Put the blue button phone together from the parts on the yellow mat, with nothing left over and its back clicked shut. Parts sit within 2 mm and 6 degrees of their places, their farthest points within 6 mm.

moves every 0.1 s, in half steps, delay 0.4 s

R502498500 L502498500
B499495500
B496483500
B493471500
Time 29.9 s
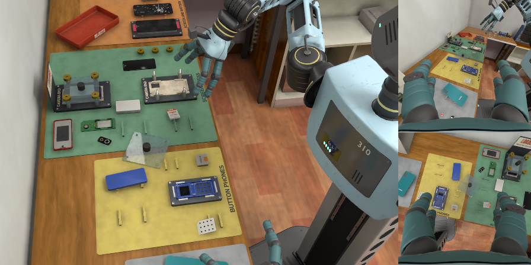C549 R506690464451585482461498592112t519434631i519566631m481566631r481434631e582667529 L528686341459528587588487545112t519566631i519434631m481434631r481566631e612715301

R500504514 B491466500
B493471500
B496484500
hold
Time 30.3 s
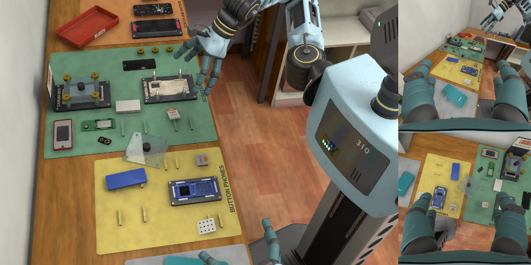C549 R505689467451585482461497592112t519434631i519566631m481566631r481434631e581667532 L528686344459527587588487545112t519566631i519434631m481434631r481566631e612714304

L508504477
hold
hold
hold
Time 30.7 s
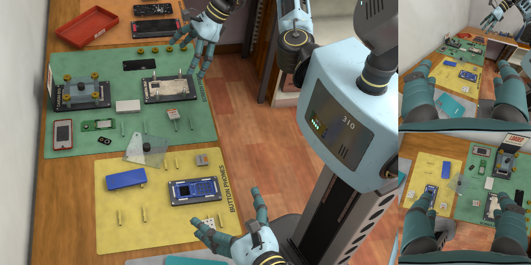C549 R502691482451585481461499592112t519434631i519566631m481566631r481434631e578667544 L524685359460529587588487545112t519566631i519434631m481434631r481566631e609714316

hold
L502500500
hold
hold
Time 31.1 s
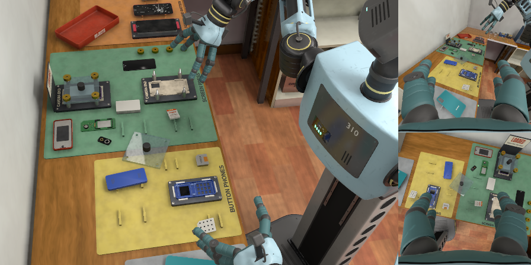C549 R503690478451585482461497592112t519434631i519566631m481566631r481434631e578667543 L525686355459528587588487545112t519566631i519434631m481434631r481566631e609714315

hold
hold
hold
R502492500e498492500 L502492500e500492500
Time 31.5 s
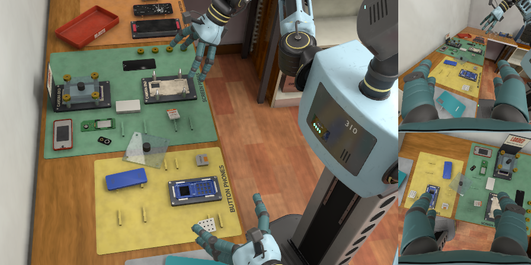C549 R503690479451585482461498592112t519434631i519566631m481566631r481434631e578667543 L525686356459528587588487545112t519566631i519434631m481434631r481566631e609715315

R502476498e498478500 L502478498e500478500
R502458500e496462499 L502458498e498462500
R504444501e494454499 L504444501e496450499
R504442501e494450501 L504440503e496446499
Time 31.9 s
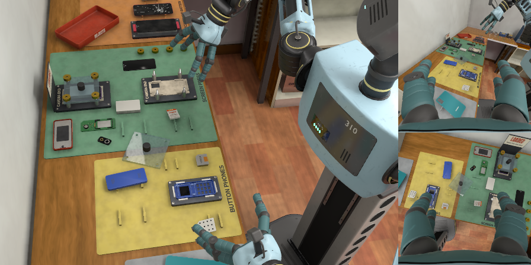C549 R503690479451585482461498592112t519434631i519566631m481566631r481434631e578667543 L525685356459528587588487545112t519566631i519434631m481434631r481566631e609715315

R502442500e496448499 L502442502e496446499
R502450500e498450500 L502450500e498450500
R502458500e502452500 L502458498e502456500
R504472501e506458501 L504472499e506464503
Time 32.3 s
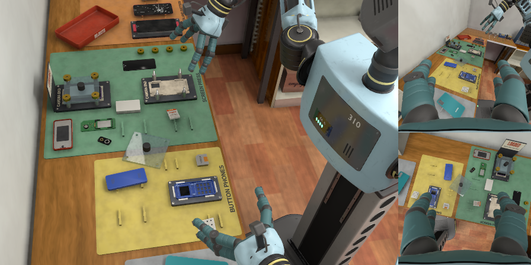C549 R503682479451585482461498592112t519434631i519566631m481566631r481434631e578661543 L525678356459528587588487545112t519566631i519434631m481434631r481566631e609709315

hold
R504494501
R502498500
hold
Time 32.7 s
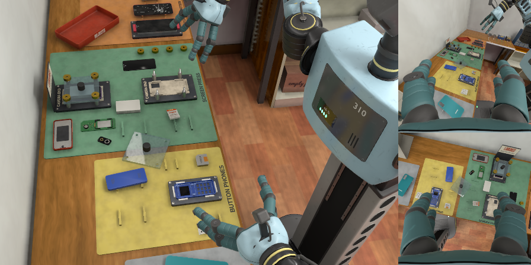C549 R503674479451585482461498592112t519434631i519566631m481566631r481434631e578652543 L525669356459528587588487545112t519566631i519434631m481434631r481566631e608699315

hold
L502498500
hold
hold
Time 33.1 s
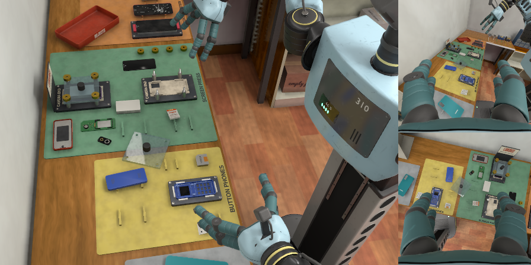C549 R503673479451585482461498592112t519434631i519566631m481566631r481434631e578649543 L525668356459528587588487545112t519566631i519434631m481434631r481566631e609697315

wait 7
Rt500512500i500488500m500488500r500512500
hold
Rt500511500i500489500m500489500r500511500
Rt500510499i500490499m500490499r500510499
Rt500511498i500490500m500490500r500510500
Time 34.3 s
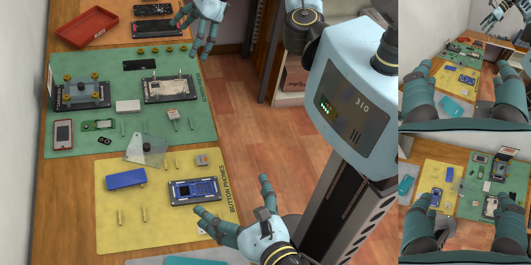C549 R503673479451585482461498592112t519435631i519565631m481565631r481435631e578649543 L525668356459528587588487545112t519566631i519434631m481434631r481566631e609697315

Rt500511493i500489495m500489495r500511495
Rt500515485i500489488m500489488r500511488
Rt500515483i500484483m500484483r500516483
Rt500512486i500486484m500486484r500514484
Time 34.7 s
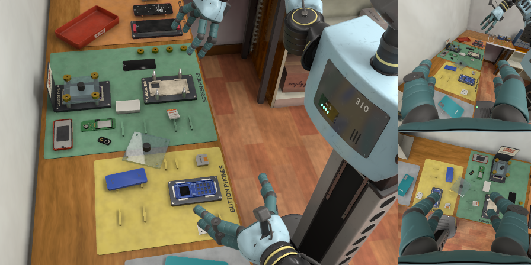C549 R503673479451585482461498592084t519451631i519551631m481551631r481449631e578649543 L525668356459528587588487545112t519566631i519434631m481434631r481566631e609697315

Rt500505494i500489488m500489488r500511488
Rt500503497i500495495m500495495r500505495
Ri500497497m500497497r500503497
Rt500505497i500494498m500494498r500506498
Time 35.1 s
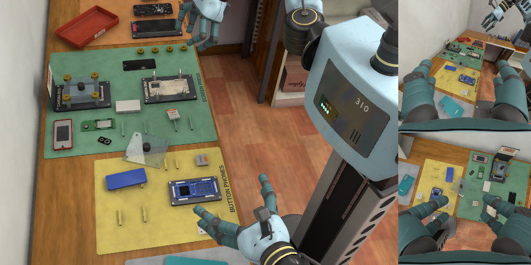C549 R503673479451585482461498592049t519469615i519535619m481535619r481465619e578649543 L525668356459528587588487545112t519566631i519434631m481434631r481566631e609697315

Rt500501500i500499500m500499500r500501500
Ri500500499m500500499r500500499
Rt500498501i500502500m500502500r500498500
hold
hold
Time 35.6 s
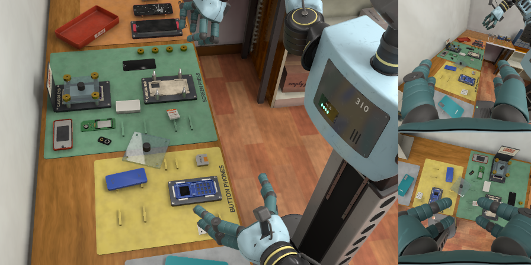C549 R503673479451585482461498592035t519475610i519526611m481526611r481474611e578649543 L525668356459528587588487545112t519566631i519434631m481434631r481566631e609697315

hold
hold
R504498501
hold
hold
R504498501
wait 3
R498502498
R489506492500500498500e473502502
R478512484501500494500e449502502
R467520478501500492500e427506498
R458528469501502492500e410512493
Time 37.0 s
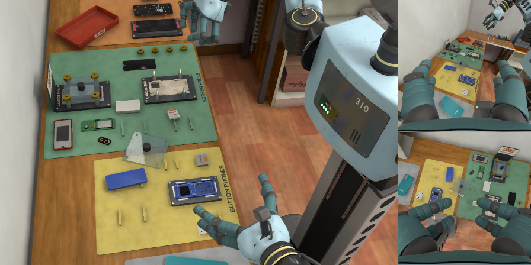C549 R503672479451585482461498592036t519474611i519526610m481526610r481474610e579649543 L525668356459528587588487545112t519566631i519434631m481434631r481566631e609697315

R452538460502502490500e393518485
R448550447502504488500e379526474
R446564432502504486500e370538463
R448580419502506486500
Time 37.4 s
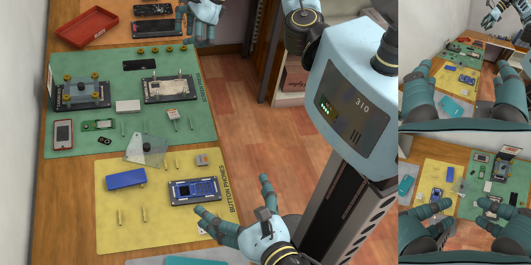C549 R499675477454587482461498592036t519474611i519526610m481526610r481474610e571649543 L525668356459528587588487545112t519566631i519434631m481434631r481566631e609697315

R455594405505508485500
R467606391505508485500
R483616380505510485500
R503624371504510487500
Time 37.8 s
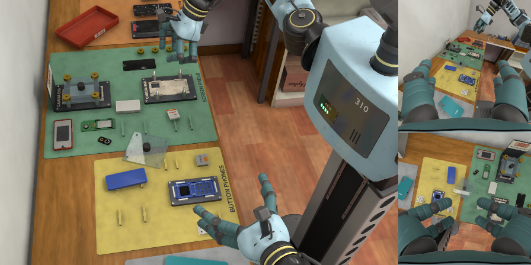C549 R490683468460590484463500593036t519474611i519526610m481526610r481474610e550654539 L525668356459528587588487545112t519566631i519434631m481434631r481566631e609697315

R522624366504510487500e427602377
R543622363504510488500e448606370
R561614364504512490500e471606368
R576604370503512492500e491600371
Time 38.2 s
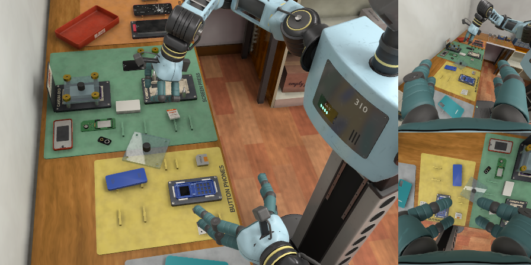C549 R482702449470595488468502595036t519474611i519526610m481526610r481474610e527668525 L525668356459528587588487546112t519566631i519434631m481434631r481566631e609697315

R586588380503510494500e508590378
R590574393503508494500e518578387
R586558409501508496500e526564403
R579544424500506498500e530552418
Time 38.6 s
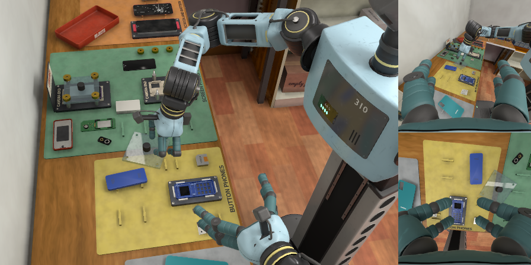C549 R488725425478597493474501597036t519474611i519526610m481526610r481474610e516686502 L525668356459528587588487545112t519566631i519434631m481434631r481566631e609697315

R567530440498506500500e529540436
R549520457e524528453
R530512477498502500500
R516504490
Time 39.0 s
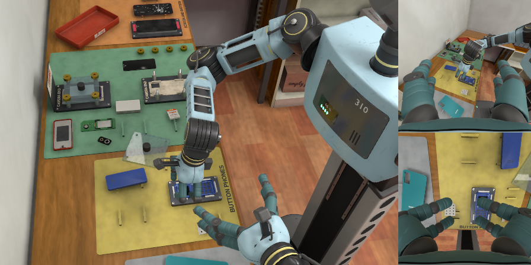C549 R503739405482598497480499598036t519474611i519526610m481526610r481474610e518701481 L525668355459528587588487545112t519566631i519434631m481434631r481566631e609697315

hold
hold
hold
hold
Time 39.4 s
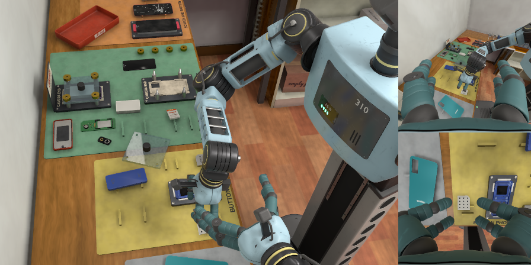C549 R512744395482598497483500599036t519474611i519526610m481526610r481474610e522707472 L525668355459528587588487545112t519566631i519434631m481434631r481566631e609697315

R499500504
hold
R499500504
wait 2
R502514502e495494503
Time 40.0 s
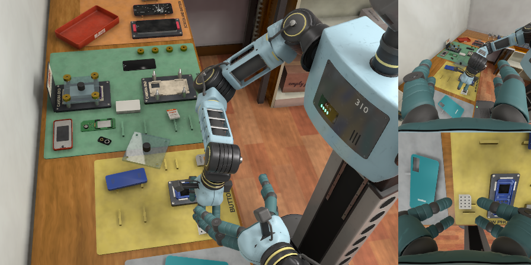C549 R513744395482598497483500599036t519474611i519526610m481526610r481474610e522707471 L525668355459528587588487545112t519566631i519434631m481434631r481566631e609697315

R502532502e491490507
R501558504e488486510
R501574504e494494509
R501570504e501502506
R501554504
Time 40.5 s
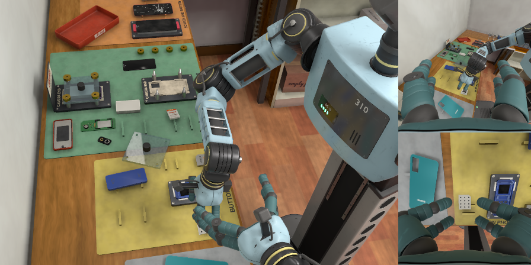C549 R513745395482598497483500599036t519474611i519526610m481526610r481474610e522707472 L525668355459528587588487545112t519566631i519434631m481434631r481566631e609697315

R504530503
R504514503
hold
hold
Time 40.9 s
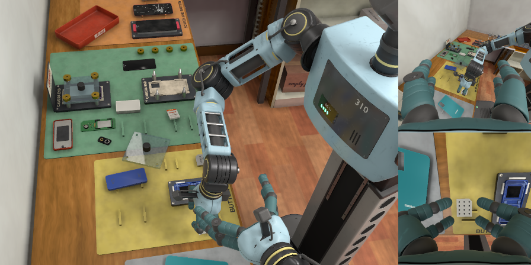C549 R513757396482598497483500599036t519474611i519526610m481526610r481474610e521705474 L525668355459528587588487545112t519566631i519434631m481434631r481566631e609697315

hold
hold
hold
R500508500
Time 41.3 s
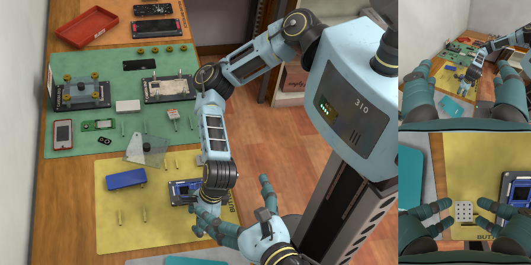C549 R513761396482598497483500599036t519474611i519526610m481526610r481474610e522706474 L525668355459528587588487545112t519566631i519434631m481434631r481566631e609697315

R498518500
R498528500502500498500
R500534500
R502532500
R504524501
R504512503
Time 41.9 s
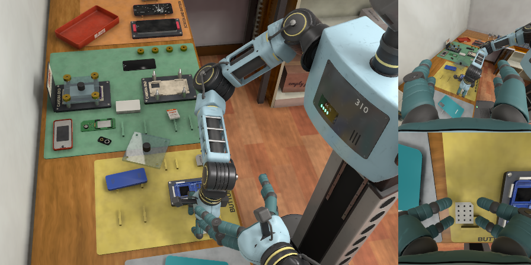C549 R513763395483598497483500599036t519474611i519526610m481526610r481474610e522707474 L525668355459528587588487545112t519566631i519434631m481434631r481566631e609697315

Rt500504499i500495499m500495499r500505499
Rt500501499i500499499m500499499r500501499
R502502502t500502499i500496498m500496498r500504498
Rt500506499i500494499m500494499r500506499
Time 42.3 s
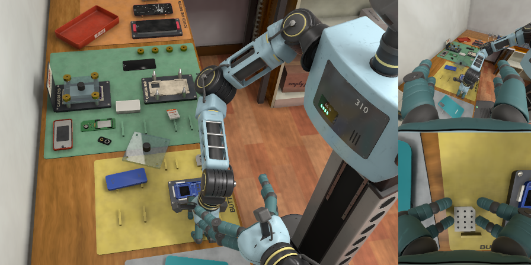C549 R513768395483599498483499599036t519474611i519526610m481526610r481474610e523708473 L525668355459528587588487545112t519566631i519434631m481434631r481566631e609697315

hold
Rm500498500
Rt500499499i500499499m500497498r500503498
Rt500500499i500499498m500495497r500505497
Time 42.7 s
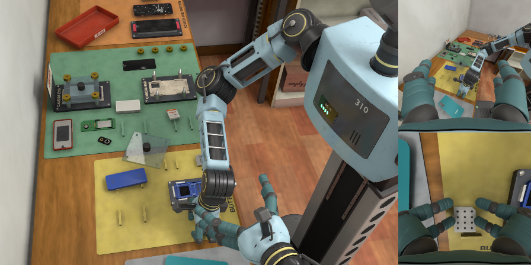C549 R513769395483599498483499599030t519476610i519523609m481523609r481477609e523708473 L525668355459528587588487545112t519566631i519434631m481434631r481566631e609697315

Rt500500499i500499498
Rm500495497
R502498502
R502490502
R501478504
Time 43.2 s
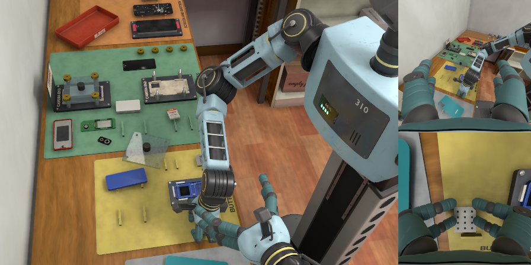C549 R513769395483599498483499599020t519481608i519518607m481522610r481479609e523708473 L525668355459528587588487545112t519566631i519434631m481434631r481566631e609697315

R499460516500500502500
R499448532499500504500
R497452554498500510500
R499466571498500514500
R499482569497500516500
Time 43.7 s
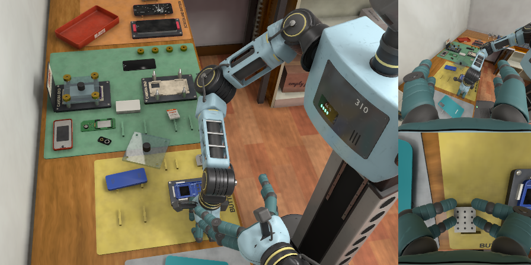C549 R513766396483599498483499599020t519481608i519517607m481522610r481479609e523708473 L525668355459528587588487545112t519566631i519434631m481434631r481566631e609697315

R499492559498500514500
R500498551498500514500
R500502553498500514500
R500506565497500516500
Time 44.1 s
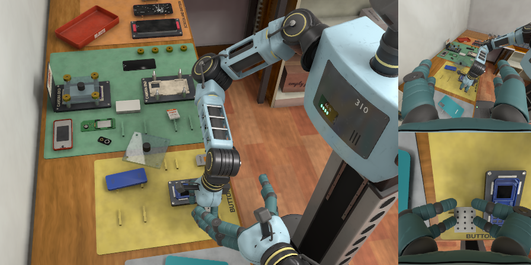C549 R512759405477597496483500599020t519481608i519517607m481522610r481479609e521705482 L525668355459528587588487545112t519566631i519434631m481434631r481566631e609697315

R498512573497500516500
R498518561498500512500
R499522542
R501518520
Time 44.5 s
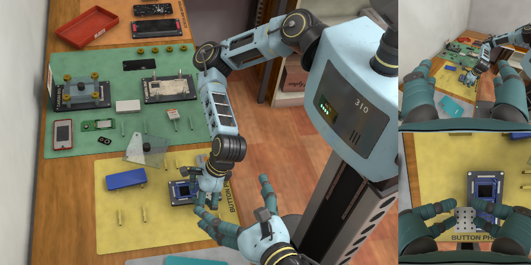C549 R512758415468595494483500599020t519481608i519517607m481522610r481479609e522703493 L525668355459528587588487545112t519566631i519434631m481434631r481566631e609697315

hold
hold
hold
R502498502
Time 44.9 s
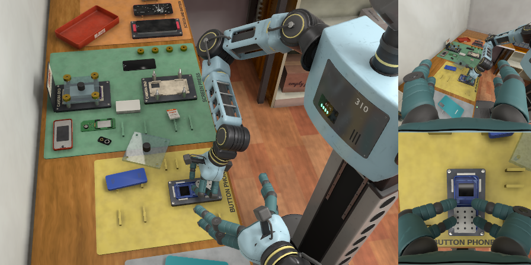C549 R511762425462592493483500599020t519481608i519517607m481522610r481479609e524700503 L525668356459528587588487545112t519566631i519434631m481434631r481566631e609697315

hold
hold
hold
hold
hold
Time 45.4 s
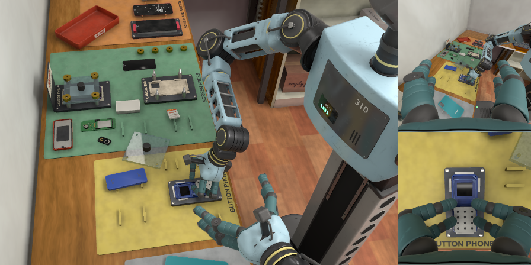C549 R511762425462592494483500599020t519481608i519517607m481522610r481479609e525700504 L525668355459528587588487545112t519566631i519434631m481434631r481566631e609697315

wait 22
R502506500500502502500
R502514500
R502516500
R502514500
hold
Rr500504497
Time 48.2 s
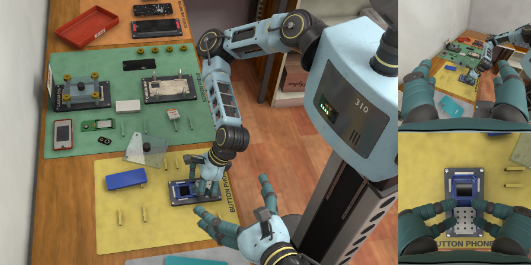C549 R511763425462592494483500599020t519481608i519517607m481522610r481479609e525700504 L525668355459528587588487545112t519566631i519434631m481434631r481566631e609697315

Rt500499500i500501501m500496498r500503498
Rt500497501i500504502m500499499r500500499
Rt500495501i500506502m500502500r500498500
hold
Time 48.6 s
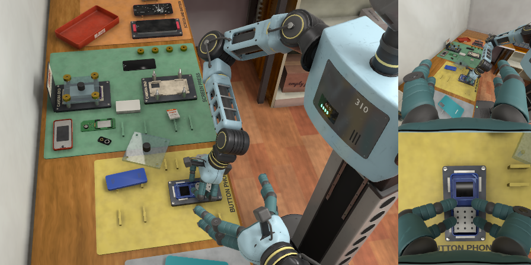C549 R511765425461592494484500599020t519481608i519517607m481522610r481479609e525701503 L525668355459528587588487545112t519566631i519434631m481434631r481566631e609697315

Rr500498501
Rm500502500r500498500
R500496500m500502500r500497500
R500494500
hold
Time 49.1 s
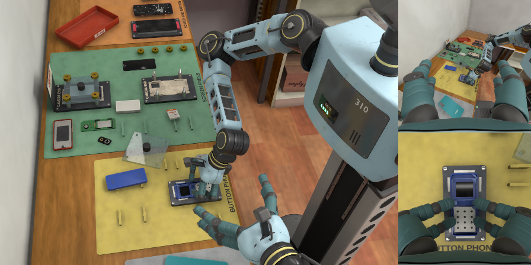C549 R511765425461592494484500599029t519477609i519522609m481522609r481478609e525701503 L525668355459528587588487545112t519566631i519434631m481434631r481566631e609697315

Rr500500501
R502498502m500499500r500501500
hold
hold
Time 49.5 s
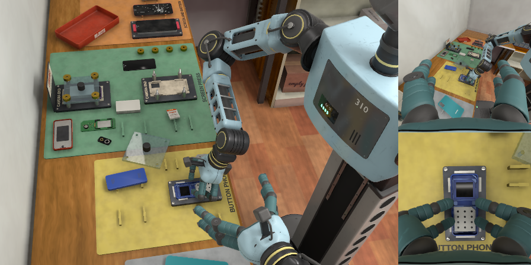C549 R511765425461592494484500599031t519476609i519523609m481524609r481475609e525701503 L525668355459528587588487545112t519566631i519434631m481434631r481566631e609697315

hold
R502490502t500498502i500503502m500502502r500498502
R501478506
R500468524t500498501m500502501
R499466542
R499472559m500501500
R498480562500500498500
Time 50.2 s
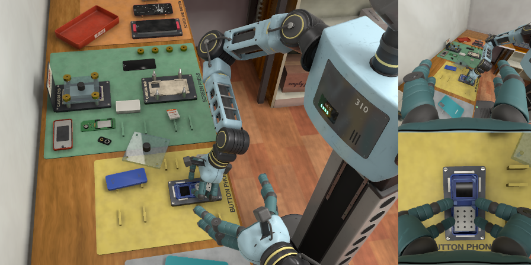C549 R511764425461592494484500599031t519476609i519524609m481524609r481476609e525701504 L525668355459528587588487545112t519566631i519434631m481434631r481566631e609697315

R500490553
R499494542503500496500
R500496540
R499498546
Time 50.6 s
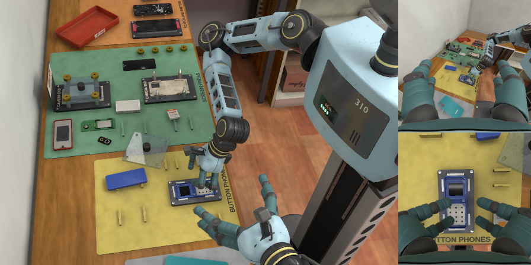C549 R511758431461592494484500599036t519474610i519526611m481526610r481474611e526696510 L525668355459528587588487545112t519566631i519434631m481434631r481566631e609697315

R499500559500500498500
R498502562
R500508551500500498500
R501514531
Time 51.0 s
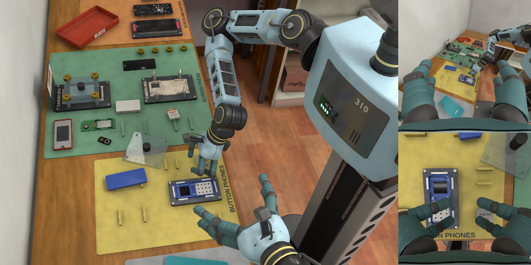C549 R511757440463593494484500599036t519474610i519526611m481526610r481474611e528690518 L525668356459528587588487545112t519566631i519434631m481434631r481566631e609697315

R502512514
hold
hold
hold
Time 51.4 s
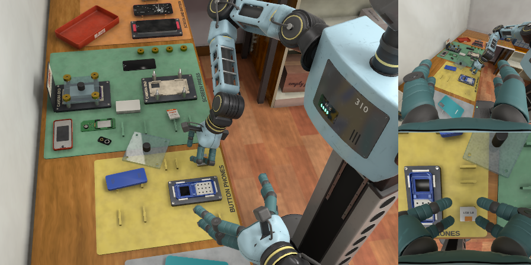C549 R510758450464593494484500599036t519474610i519526611m481526610r481474611e531682526 L525668356459528587588487545112t519566631i519434631m481434631r481566631e609697315

hold
R500500500
hold
hold
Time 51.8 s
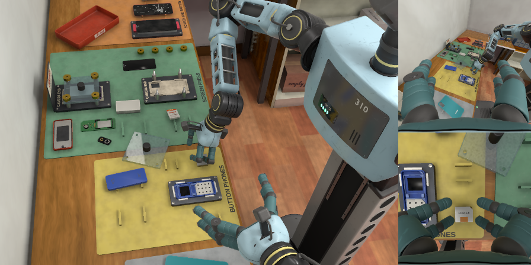C549 R510759452464593494484500599036t519474610i519526611m481526610r481474611e532681527 L525668356459528587588487545112t519566631i519434631m481434631r481566631e609697315

R502498500
hold
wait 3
R502500498
hold
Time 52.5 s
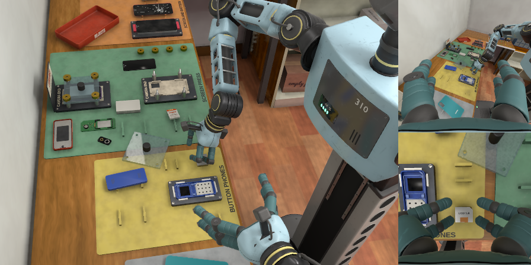C549 R510759452464593494484500599036t519474610i519526611m481526610r481474611e532681527 L525668356459528587588487545112t519566631i519434631m481434631r481566631e609697315

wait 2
R504508501
R504518499
R504528499
R502532498498498498500
R504530499
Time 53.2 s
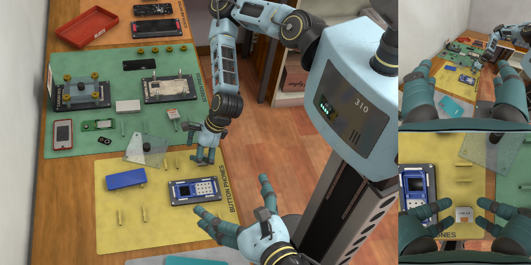C549 R510759452464593494484500599036t519474610i519526611m481526610r481474611e532681526 L525668356459528587588487545112t519566631i519434631m481434631r481566631e609697315

R504522501
R502512500
Rt500504499i500496499m500496499r500503499
Ri500491499r500508499
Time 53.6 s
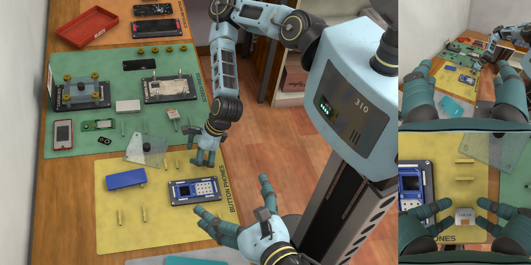C549 R510764451464593494483500599036t519474610i519526611m481526610r481474611e532683525 L525668356459528587588487545112t519566631i519434631m481434631r481566631e609697315

R502500500
Rt500506499i500495499m500494499r500506499
Rt500501499m500498499r500502498
Rt500502499i500497498m500495498r500504497
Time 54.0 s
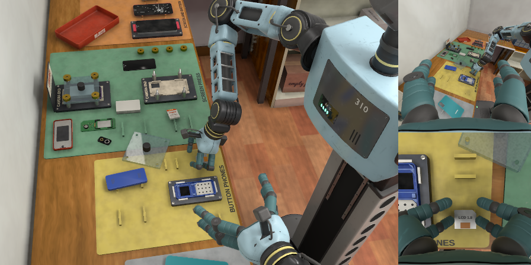C549 R510767451465593493483501598034t519475610i519525611m481525610r481475611e532685525 L525668356459528587588487545112t519566631i519434631m481434631r481566631e609697315

R502502500t500501499i500497497m500495497r500505496
Rm500495497
hold
hold
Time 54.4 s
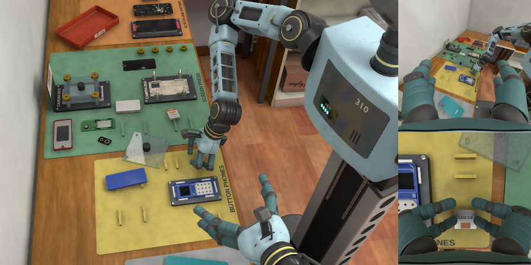C549 R510767451465594493483501598021t519480609i519518609m481523610r481479610e532685525 L525668356459528587588487545112t519566631i519434631m481434631r481566631e609697315

R502498500
R502492500
R500482500
R497468491
R490460476
R480460450
R467468426
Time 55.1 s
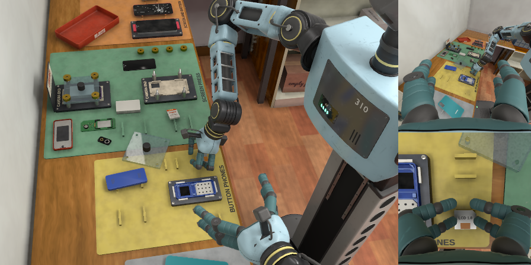C549 R511766451465594493483501598018t519481608i519515607m481523609r481479609e532685525 L525668356459528587588487545112t519566631i519434631m481434631r481566631e609697315

R462482409
R457494402502502500500
R462502407
R468510420
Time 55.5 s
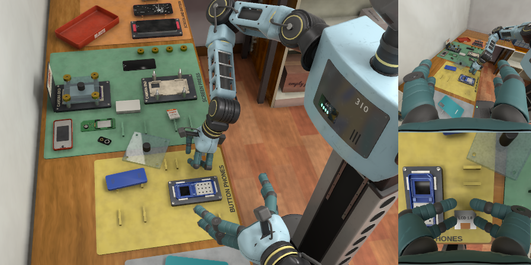C549 R508760446465593493483501599018t519481608i519515607m481523609r481479609e530685523 L525668356459528587588487545112t519566631i519434631m481434631r481566631e609697315

R478516446
R488522472 L504498503
R496516489
R500508498498500502500
